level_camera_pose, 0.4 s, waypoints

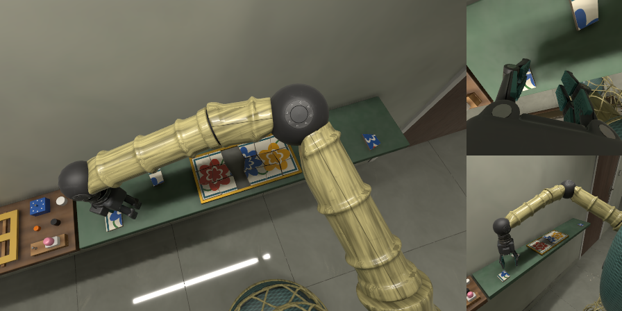R -354 792 199, 1 100 0, 96 -1 -27, 61. Base. Camera 856, -3 91 41, 100 4 0
R411698300501600500596499473061 B500500500

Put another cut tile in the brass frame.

R399700294501600500597500524061
